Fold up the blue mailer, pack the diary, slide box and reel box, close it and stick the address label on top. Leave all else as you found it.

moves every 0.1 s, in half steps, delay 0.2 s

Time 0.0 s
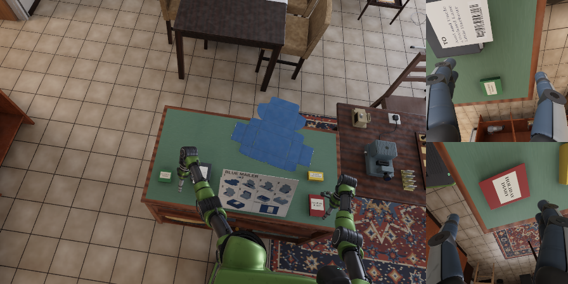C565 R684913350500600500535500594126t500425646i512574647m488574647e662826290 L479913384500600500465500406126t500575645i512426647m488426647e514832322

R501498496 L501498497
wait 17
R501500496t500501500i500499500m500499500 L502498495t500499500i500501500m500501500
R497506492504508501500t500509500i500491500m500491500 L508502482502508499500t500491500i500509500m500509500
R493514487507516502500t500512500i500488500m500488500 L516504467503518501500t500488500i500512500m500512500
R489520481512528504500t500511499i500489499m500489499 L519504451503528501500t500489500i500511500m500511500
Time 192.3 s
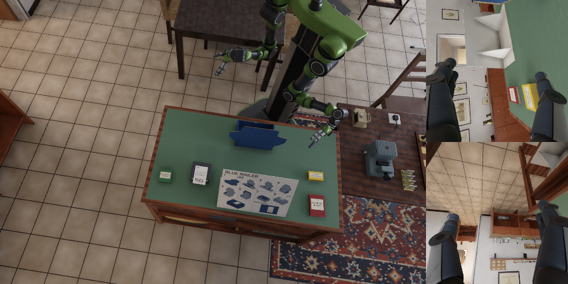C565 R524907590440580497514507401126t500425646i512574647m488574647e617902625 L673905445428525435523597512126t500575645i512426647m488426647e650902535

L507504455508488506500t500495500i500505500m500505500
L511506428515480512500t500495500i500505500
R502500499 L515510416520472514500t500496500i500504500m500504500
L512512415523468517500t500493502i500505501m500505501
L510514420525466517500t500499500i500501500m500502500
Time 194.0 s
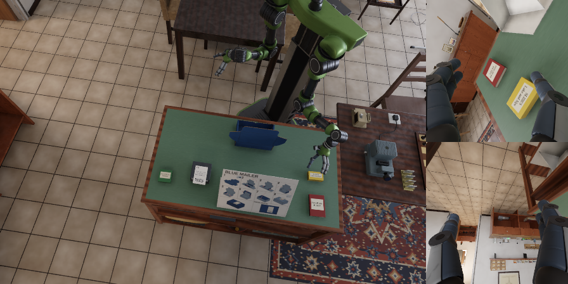C565 R524907590440580497514507401126t500425646i512574647m488574647e617902626 L677914404467545417466577555117t500567646i512433646m488434647e668904515

L502512453528468518500
L502512453526468518500
L502512453526468518500
L504512452528466518500
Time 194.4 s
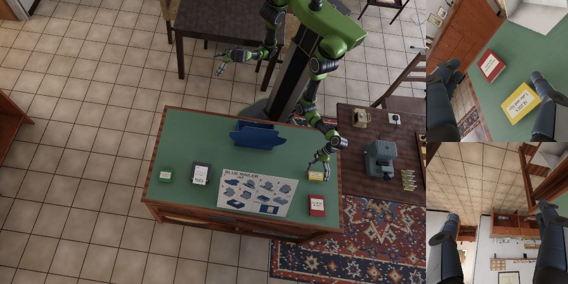C565 R524907590440580497514507401126t500425646i512574647m488574647e617902626 L677916396478556420447562558117t500567646i512433646m488434647e670903506

L504510452527468516500
L506510451527468516500
L506510451527468516500
L506510451528466518500
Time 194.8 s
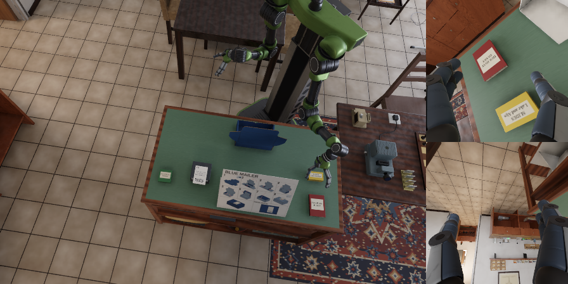C565 R524907590440580498514507401126t500425646i512574647m488574647e617902626 L678919386488568427429545554117t500567646i512433646m488434647e673900494

L509508452529466517500
L509508452529468515500
L510508450527468516500
L512510449527468516500
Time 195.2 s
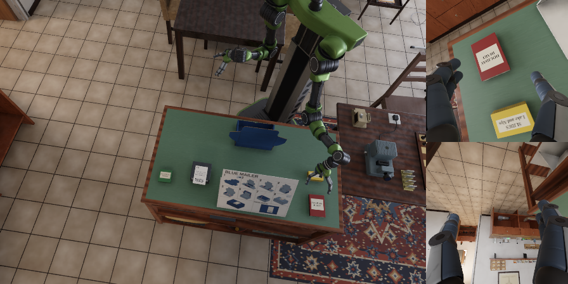C565 R524907590440580498514507401126t500425646i512574647m488574647e617902626 L679922377494579438415528544117t500567646i512433646m488434647e676895482

L513508448529466515500
L513508448528466513500
L514508450528468513500
L515508454526470512500
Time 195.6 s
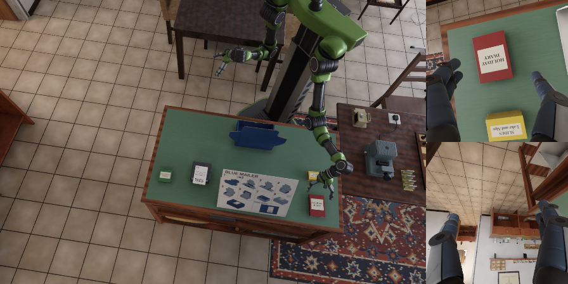C565 R524907590440580498514507401126t500425646i512574647m488574647e617902626 L681924368497588452406514530117t500567646i512433646m488434647e678888470

L517506458523472511500
L517506464520476508500
L516504473515482505500
L515502484512486504500
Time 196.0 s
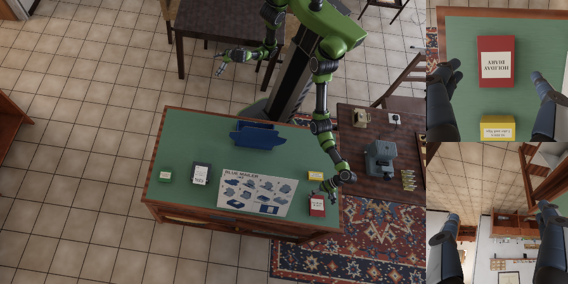C565 R524907590440580498514507401126t500425646i512574647m488574647e617902626 L683926361498593464401504516117t500567646i512433646m488434647e680881461

L510500492
hold
hold
hold
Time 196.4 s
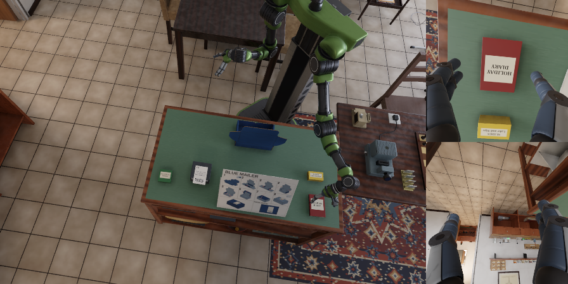C565 R524907590440580498514507401126t500425646i512574647m488574647e617902626 L686927357498596472400500507117t500567646i512433646m488434647e682875455

hold
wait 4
L497514503
L493532505500502500500
L489552504
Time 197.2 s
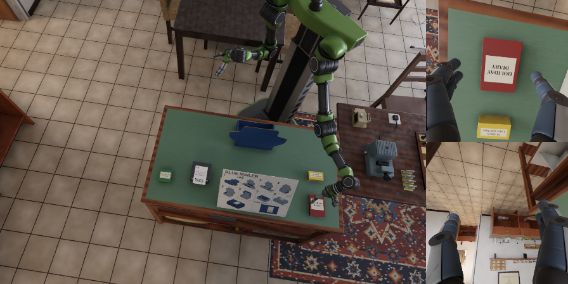C565 R524907590440580498514507401126t500425646i512574647m488574647e617902626 L686927357498596472400500507117t500567646i512433646m488434647e682875455

L487560505500502500500
L489558504500502500500
L493552505
L498540505
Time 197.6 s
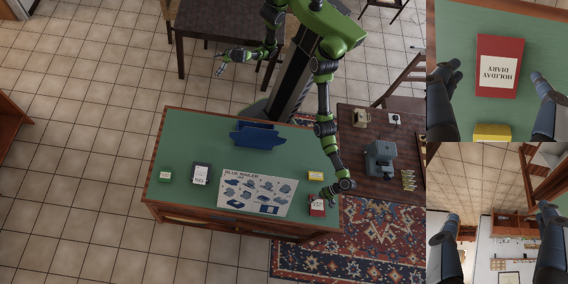C565 R524907590440580498514507401126t500425646i512574647m488574647e617902626 L684936357498596473400500508117t500567646i512433646m488434647e682875455

L499532504
L501520504
hold
hold
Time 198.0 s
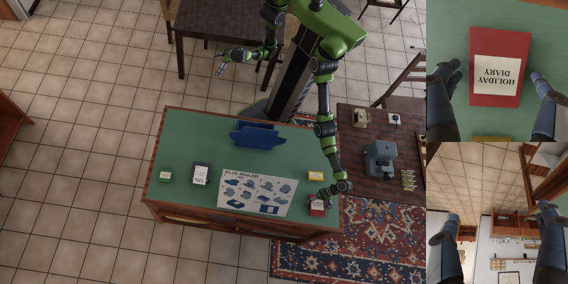C565 R524907590440580498514507401126t500425646i512574647m488574647e617902626 L684943357498596473400500508117t500567646i512433646m488434647e682874454

hold
Lt500496500i500505500m500504500
L499498503t500489500i500513500m500512500
Lt500489500i500513500m500513500
Lt500489499i500512500m500513500
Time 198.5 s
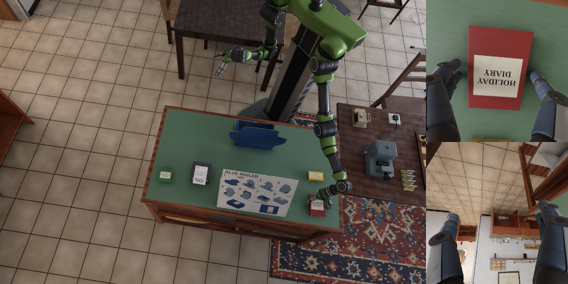C565 R524907590440580498514507401126t500425646i512574647m488574647e617902626 L684944357498596473400500508112t500565646i512437646m488435646e682873454

Lt500490499i500506500m500512500
Lt500501500i500501500m500507501
Lt500496501i500504501m500504501
Lt500488501i500510501m500509501
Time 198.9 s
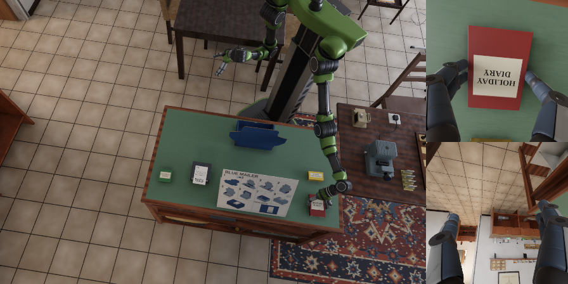C565 R524907590440580498514507401126t500425646i512574647m488574647e617902626 L684944357498596473400501508092t500555645i512446646m488446646e682873454

Lt500479500i500515501m500515501
Lt500477499i500518500m500518500
Lt500479499
Li500519500
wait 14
L501476502
L499454504
L498430513500498500500
L495424534501494497500
